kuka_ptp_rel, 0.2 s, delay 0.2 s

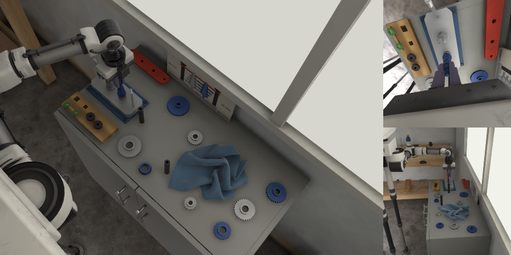R joints -87 88 88 111 -89 -93 66, 638 248 126, 0 0 -100, 100 1 0, 12. Torso joints 664. Base. Camera 292 -293 1081, 37 25 -90, 67 -73 7

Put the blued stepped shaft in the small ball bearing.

PTP_REL {A1 -0.01, A2 -0.42, A3 0.44, A4 -0.01, A5 0.55, A6 0.27, A7 0.02}
GRIP(0.3)
